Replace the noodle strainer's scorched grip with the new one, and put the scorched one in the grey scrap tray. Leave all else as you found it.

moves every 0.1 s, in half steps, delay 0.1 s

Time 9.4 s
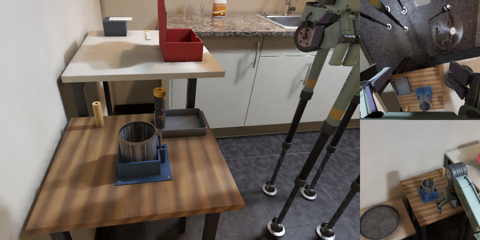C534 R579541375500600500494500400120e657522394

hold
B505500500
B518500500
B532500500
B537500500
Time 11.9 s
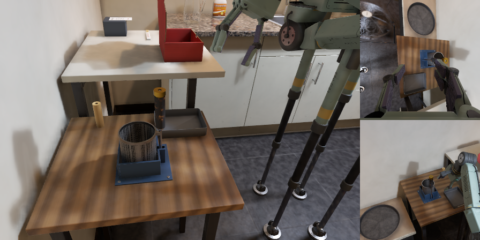C534 R528543382462586467409459497067e633528389

R421504511441568491500e471504491
R426504509440564490500e474500495
R435502508442556489500e482494498
R443502509447550489500
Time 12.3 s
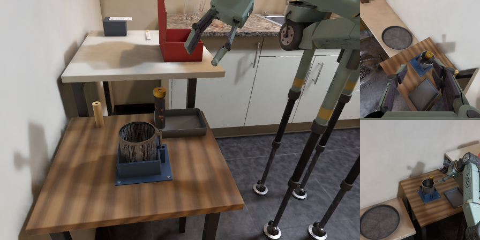C534 R510544384446570454422480560060e626528388

R455502507457538490500
R469502503470528495500
R482500502484514498500
hold
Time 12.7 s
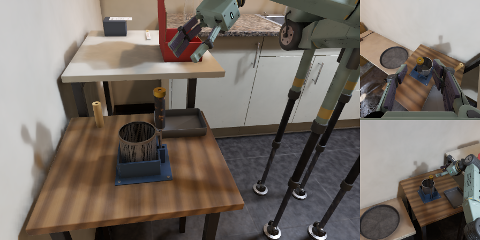C534 R503544385439562450437500577060e623528387

hold
hold
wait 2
R494506493508504490500
R486510486515506478500
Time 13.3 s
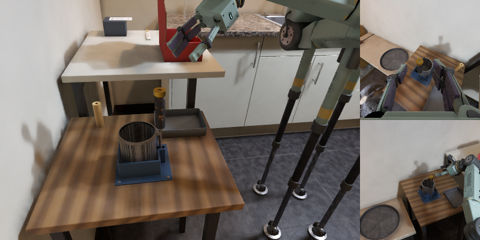C534 R503545386439562451437500578060e622527387

R482514480521506467500
R478518479525508460500
R475518480529510457500
R475518480529510455500
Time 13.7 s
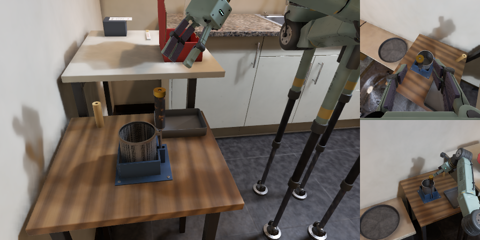C534 R498548381455582465442503581060e608524388

R476520478529510455500e398482516
R476520478526512458500
R471524474525516462500
R469528474523520466500
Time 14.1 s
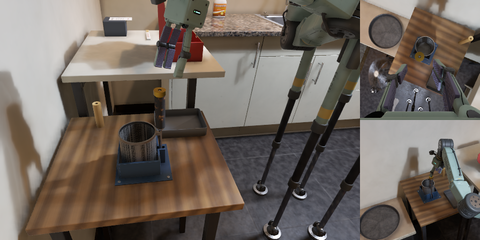C534 R493552377483598487451503587060e586522392

R474524478518518475500
R482518485511512483500
R493510491503506491500
hold
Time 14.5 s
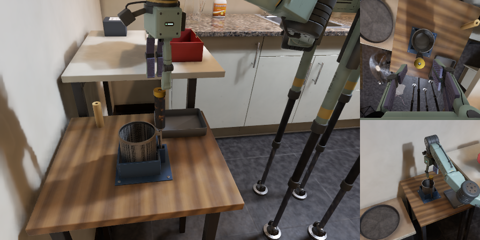C534 R488557373500600501461499592060e570524398

R499500497
hold
hold
hold
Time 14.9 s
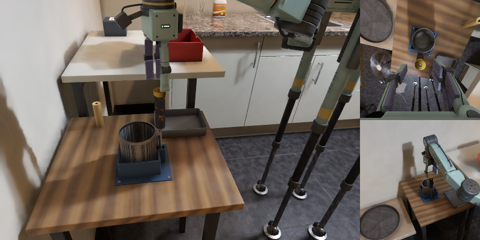C534 R488557373500600500462500592060e570524398

hold
R502514501500498500483
R501528503500498500477
R499534502
R500526500
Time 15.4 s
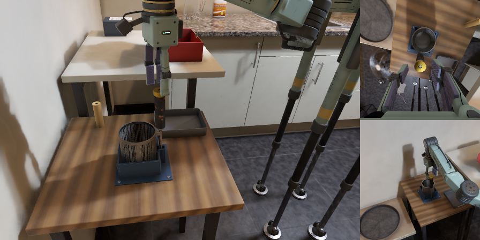C534 R488561373500600500461500592047e571527396

R500516500
hold
hold
hold
R500500500500498500463
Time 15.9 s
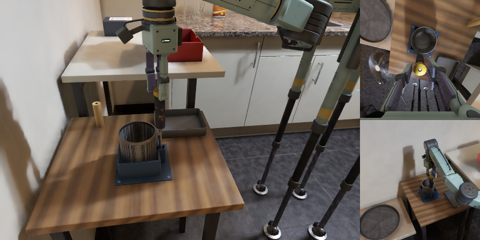C534 R488563373500600500461500592037e572528396

R500500500500494500500
R500500500500490500500e499492502
R500500500500478500500e506494502
R501500498500440500500
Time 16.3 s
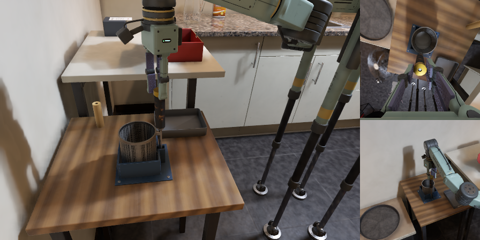C534 R488564373500600500455500589028e572528396

R501500498500404500500e502494501
R501500498500386500500
R501500498500380500500e504490501
R500500500500380500500
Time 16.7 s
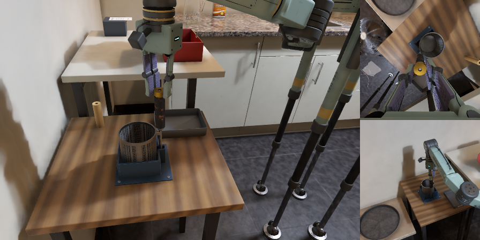C534 R488563373500600500405500530027e572526396

R500500500498380499500e501490503
R500500500500380500500
R498498499500382500500e500490504
R500498500500382500500
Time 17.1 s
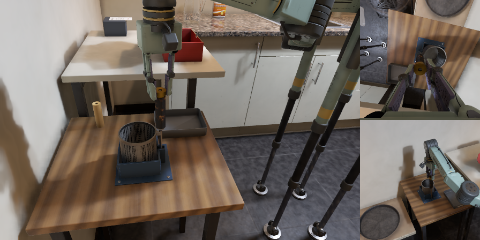C534 R488563373500600500416500446027e572525397

R500500500500380500500e503490503
R500498500500380500500
R500498500500380500500e500488504
R500498500498382499500
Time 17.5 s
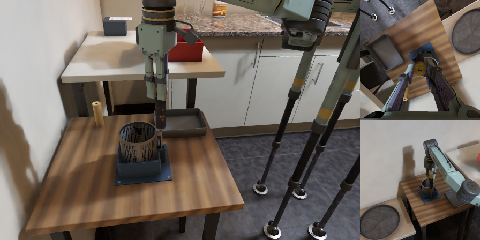C534 R488563373500600500476500403027e573523397

R500498500500380500500e502488505
R500498500500380500500
R500498500500378500500e502486505
R500498500498380499500
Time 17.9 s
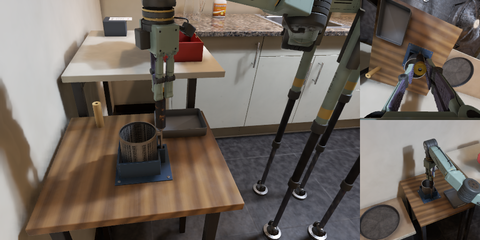C534 R488563373500600501568500427027e573520398

R500498500498382499500
R500498500500382500500e502486505
R500500500500380500500
R500500500498382499500
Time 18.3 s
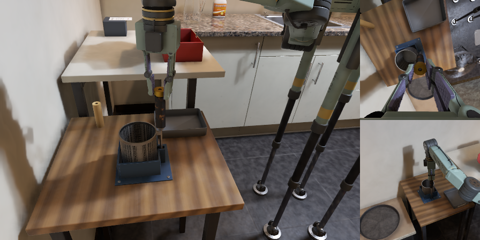C534 R488563373500600501600500504027e573518399

R500500500498380499500e502486507
R501500498500382500500
R501500498500382500500e500500500
R500500500500380500500
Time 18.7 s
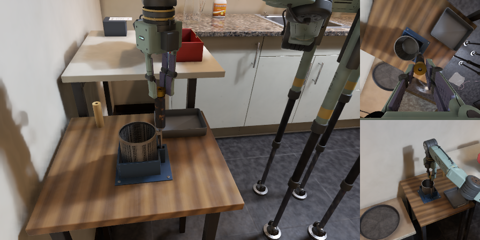C534 R488563373500600501561500579027e573517400

R500500500500384500500
R500500500500412500500
R498500499500446500500e500488506
R498500499500476500500
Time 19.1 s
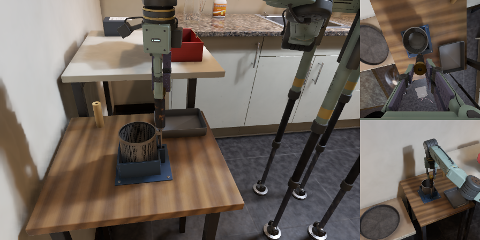C534 R488563373500600500504500600027e573516400

hold
hold
R500500500500504500510
R500500500500516500500
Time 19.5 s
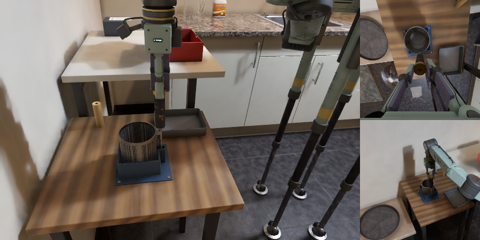C534 R488563373500600500499500600027e573515401

R500500500500556500500
R500500500500596500500
R501500498500614500500e498512495
R501500498500618500500
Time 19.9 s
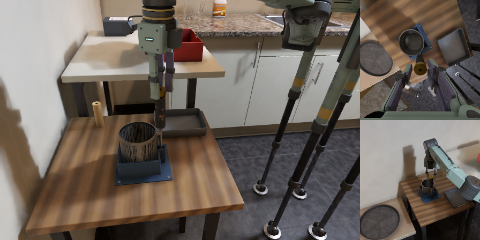C534 R488563373500600500555499584037e573517399

R500500500500622500500e501510496
R500502500500618500500
R499500502500620500500e500510496
R500500500500620500500
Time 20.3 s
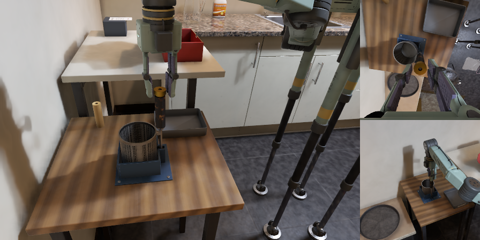C534 R488563373500600500599500511037e573520398

R500500500500620500500e499510497
R500502500500618500500
R500500500500618500500e499508497
R500500500500620500500
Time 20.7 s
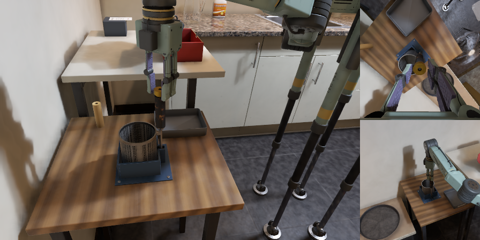C534 R488563373500600500579500439037e573522398

R500498500500620500500e499506497
R500500500500618500500
R500500500500620500500e499506497
R500502500500620500500
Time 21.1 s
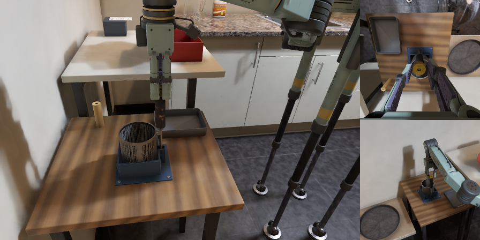C534 R488563373500600500491500400037e573524397

R500500500498618499500
R499500502500620500500e498506499
R500500500500620500500
R500500500500618500500e496504499
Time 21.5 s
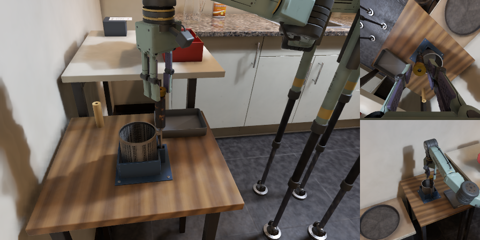C534 R488563373500600500418500442037e572526396

R500500500500620500500
R500500500500618500500e496504499
R500500500500620500500
R500500500500618500500e500502500
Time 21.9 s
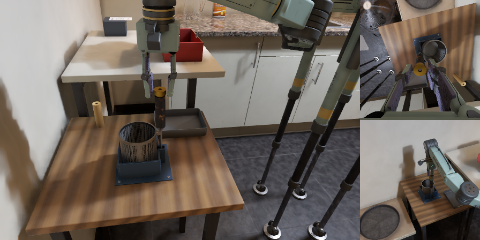C534 R488563373500600500404500527037e572527396

R500502500500618500500
R501500498500614500486
R500500500500584500500
R500500500499552502500e505498498
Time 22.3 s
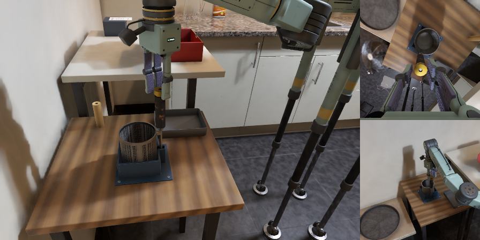C534 R488563373500600500450500587031e571529396

R500500500500510500500
R501500498500474500500
R498500499500432500500
R500500500500400500494e502494501
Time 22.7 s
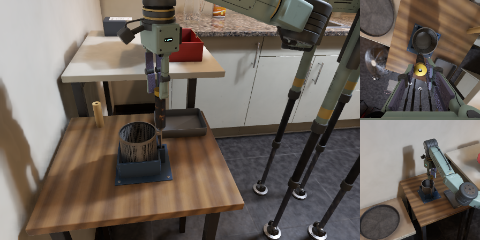C534 R488563373500600500437500578028e572528396

R500500500500384500500
R500500500500382500500e504492501
R500500500500384500500
R500500500500382500500e506494502
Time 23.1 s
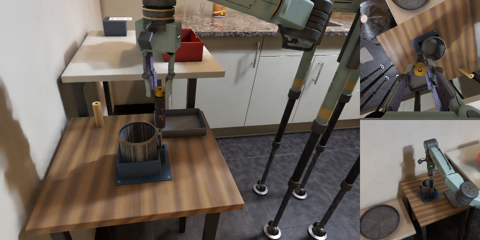C534 R488563373500600500400500504028e572527396

R500500500500382500500
R498500499500384500500e503492503
R498500499500382500500
R498500499500382500500e503492503
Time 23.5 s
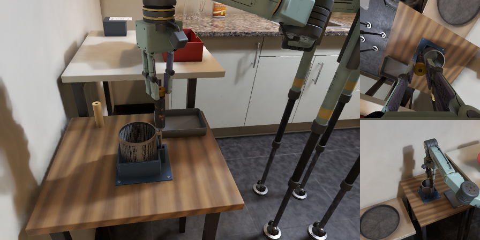C534 R488563373500600500425500434028e572526396

R498500499498384499500
R499500497498382499500e502488505
R501502498497382501500
R501502498497380501500
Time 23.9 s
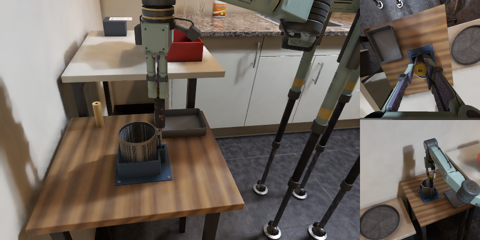C534 R488563374500600500511500401028e572524397

R499500497500382500500e500488504
R499500497500382500500
R499500497498382499500
R501500498498382499500e503490503
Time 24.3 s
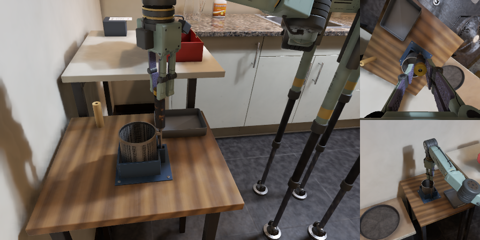C534 R488563373500600500583500445028e573522398

R501500498498382499500
R501500498498380499500e502486505
R498500499500384500500
R500500500500382500500e500486506
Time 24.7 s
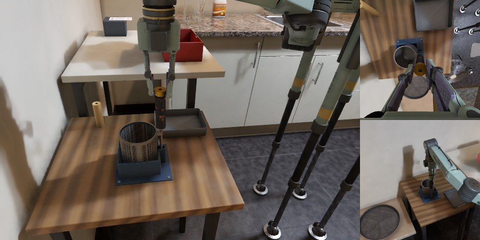C534 R488563373500600500596500528028e573520399

R500500500500384500500
R500500500500380500500e502486505
R500500500500380500500
R500500500500386500510e502484507
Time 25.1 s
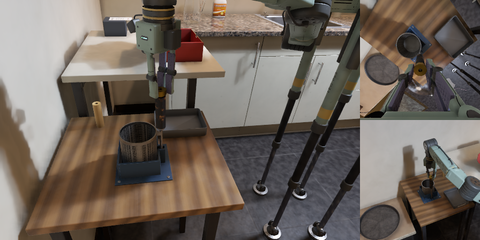C534 R488563373500600500542500591028e573517400

R500500500500414500509
R500500500500446500500
R500500500500474500500
hold
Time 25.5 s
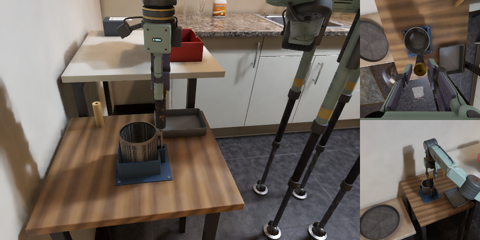C534 R488563373500600500498500600037e573515400

hold
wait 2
R500500500500516500500
R500500500500536500500
R500500500500570500500e499506497
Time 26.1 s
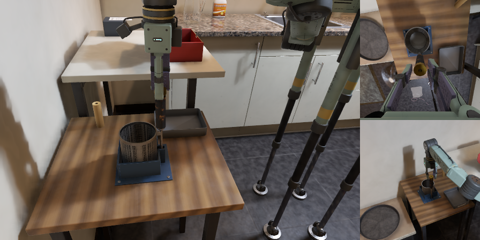C534 R488563373500600500505500600037e573516400

R500500500500600500500
R500500500500616500500e500512496
R500502500500620500500
R500500500500618500500e498510495
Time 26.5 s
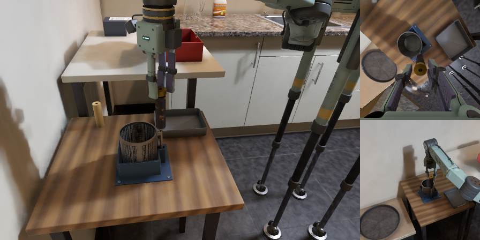C534 R488563373500600500570500571037e573518399

R500500500500618500500
R500500500500616500500e497510497
R500500500500616500500
R500500500500616500500e499508497
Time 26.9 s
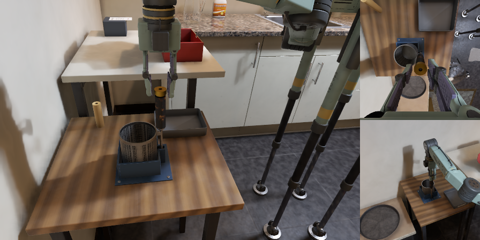C534 R488563373500600500600500493037e573521398

R500500500500618500500
R500500500500618500500
R500502500500620500500e499508497
R500502500498616499500
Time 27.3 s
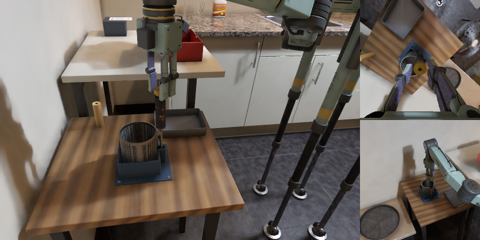C534 R488563373500600500559500420037e573523397

R500500500498618499500
R499500502500616500500e499506497
R500500500500618500500
R500498500500616500500e498504499
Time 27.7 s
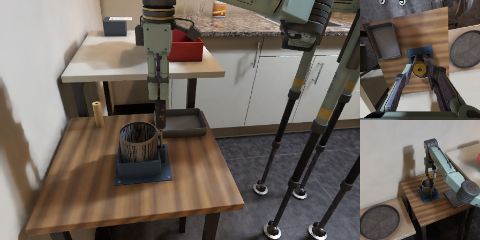C534 R488563373500600500477500403037e573525397

R500500500500618500500
R500500500500616500500e499508497
R500500500500618500500
R500500500500616500500e498504499
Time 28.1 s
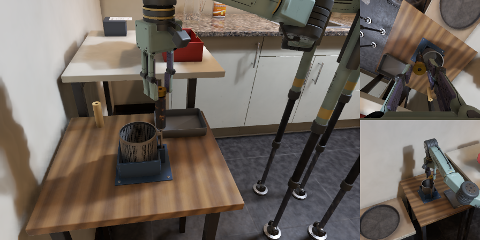C534 R488563373500600500411500455037e572526396

R500502500500616500500
R500500500500616500500e498502499
R500500500500618500500
R500500500498620499500
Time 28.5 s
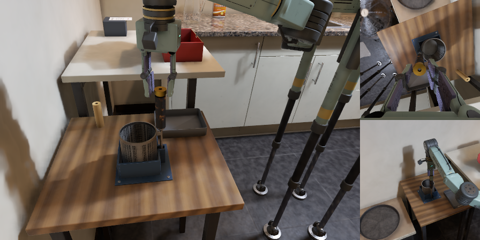C534 R488563373500600500407500537037e572527396

R500502500500614500486e500504500
R498500499500584500500
R501498498500550500500
R500498500500510500500
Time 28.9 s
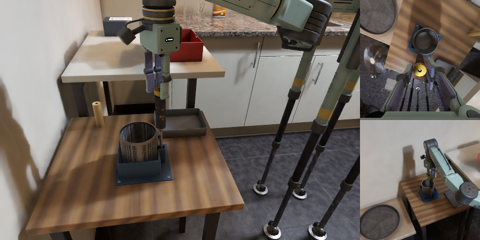C534 R488563373500600500454500589029e571528396

R500498500500474500500
R500498500500432500500e506494502
R500498500500398500494
R500498500500386500500
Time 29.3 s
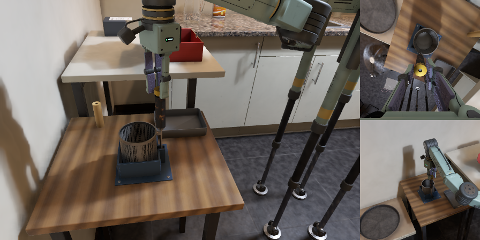C534 R488563373500600500429500571028e571528396

R500500500500384500500e504492501
R500500500499382502500
R500500500500382500500
R500498500500382500500e501492503
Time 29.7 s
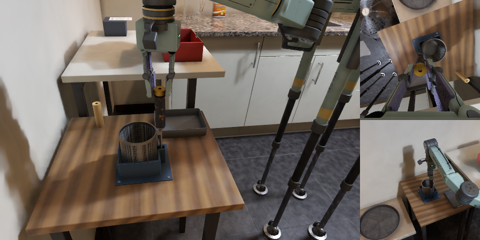C534 R488563373500600500400500493028e572527396

R498500499500384500500
R500500500500384500500e503488503
R498500499499382502500
R498500499499382502500
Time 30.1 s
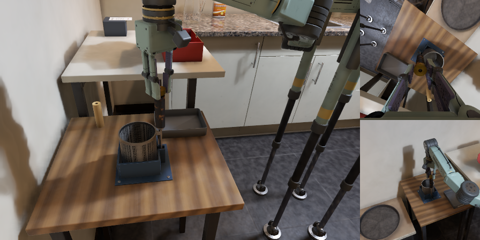C534 R488563373500600500440500420028e572525397

R498500499500382500500e501494503
R499500497500382500500
R501500498500384500500e503490503
R501500498500382500500
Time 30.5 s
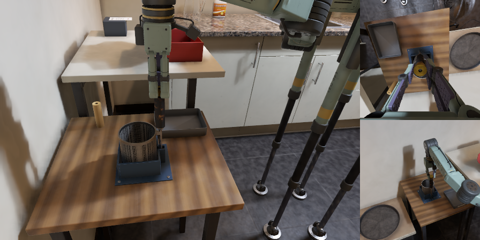C534 R488563373500600500512500401028e572524397

R500500500498380499500
R500500500498382499500e503488503
R500500500498380499500
R501500498500384500500e502488505
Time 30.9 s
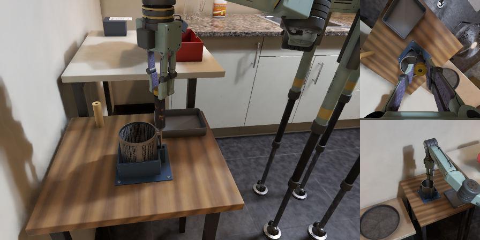C534 R488563373501600500589500454028e573521398

R499500497500382500500
R498500499500384500500e502488505
R500500500500384500500
R500500500500382500500
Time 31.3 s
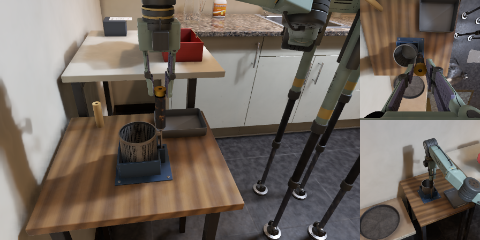C534 R488563373500600500593499538028e573519399

R501498498500384500500e504486506
R500498500498380499500
R500498500498386499510
R500498500500414500509e502488507
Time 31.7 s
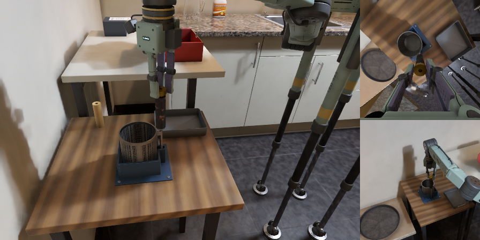C534 R488563373500600500531500595028e573517400

R500498500499448502500
R500500500499474502500
R500500500500492500500
hold
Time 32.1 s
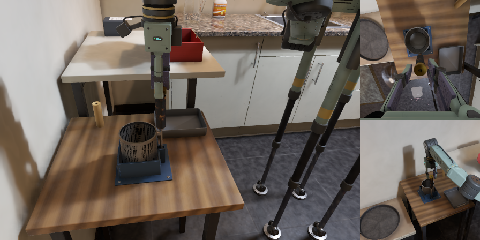C534 R488563373500600500497500600037e573515400

hold
hold
hold
R500500500500516500500
R500500500500536500500
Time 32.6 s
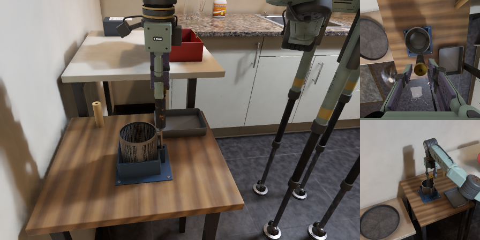C534 R488562373500600500502500600037e573516400

R500502500500570500500
R500502500500600500500e500508496
R500500500500614500500
R500498500500620500500
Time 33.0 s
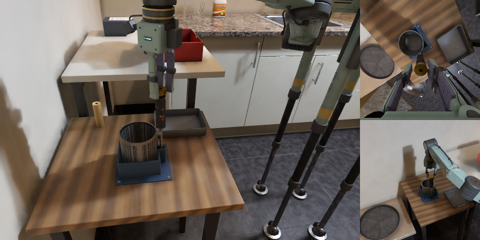C534 R488563373500600500561500579037e573518399

R500500500500620500500e500512496
R500502500500618500500
R500500500500618500500e499508497
R500500500500616500500
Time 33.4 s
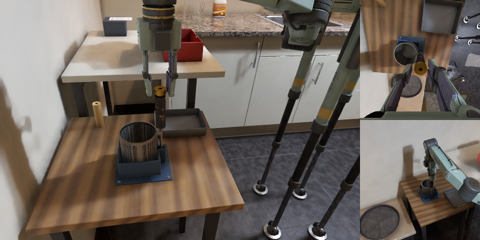C534 R488563373500600500600500504037e573520398

R500500500500618500500
R499500502500616500500e499508497
R500500500500618500500
R500500500498618499500e498506499
